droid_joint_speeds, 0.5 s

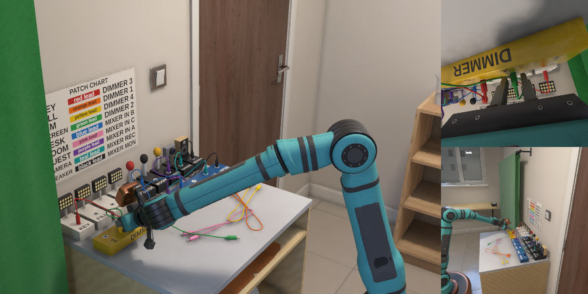R joints -57 13 105 -72 39 95, 620 617 55, 83 18 -53, -22 98 0, 26. Camera -710 1126 949, 76 -50 -41, -54 -84 2

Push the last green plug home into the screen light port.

[0.04, -0.25, -0.13, 1.07, 0.24, -1.06, 0.76]
